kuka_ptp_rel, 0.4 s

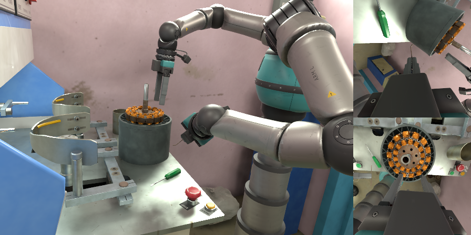R joints 104 19 -112 99 -82 67 -147, 404 8 1017, 7 6 -100, 69 -72 1, 50. L joints -41 47 2 137 -108 36 -98, 260 110 938, 49 -70 -52, 73 -1 69, 1. Torso joints 322. Camera 30 806 1218, 34 -90 -29, -92 -38 8

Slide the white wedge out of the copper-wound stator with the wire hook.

L: PTP_REL {A1 1.04, A2 -9.21, A3 -9.16, A4 -1.75, A5 8.67, A6 -11.16, A7 -13.55}
L: GRIP(0.1)
